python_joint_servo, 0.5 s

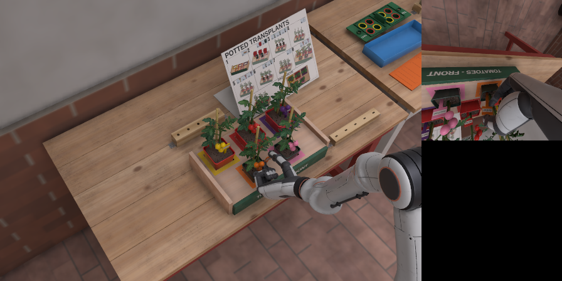R joints 6 33 128 132 43 48, 697 2 926, 99 -8 -13, -6 58 -81, 11, tips 21 43 177, 22 88 178, 9 62 95, -14 59 85, -30 57 77. Torso joints 595. Base. Camera 56 461 2119, 54 -21 -82, -37 -93 0
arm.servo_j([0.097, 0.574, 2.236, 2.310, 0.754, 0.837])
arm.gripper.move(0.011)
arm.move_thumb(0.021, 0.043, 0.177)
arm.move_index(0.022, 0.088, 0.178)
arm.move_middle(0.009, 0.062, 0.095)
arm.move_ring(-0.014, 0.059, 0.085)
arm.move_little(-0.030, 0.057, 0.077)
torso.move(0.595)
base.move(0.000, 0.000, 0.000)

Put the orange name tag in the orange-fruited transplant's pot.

arm.servo_j([0.085, 0.575, 2.234, 2.336, 0.736, 0.809])
arm.gripper.move(0.000)
arm.move_thumb(0.022, 0.046, 0.176)
arm.move_index(0.022, 0.084, 0.177)
arm.move_middle(0.009, 0.063, 0.095)
arm.move_little(-0.030, 0.057, 0.078)
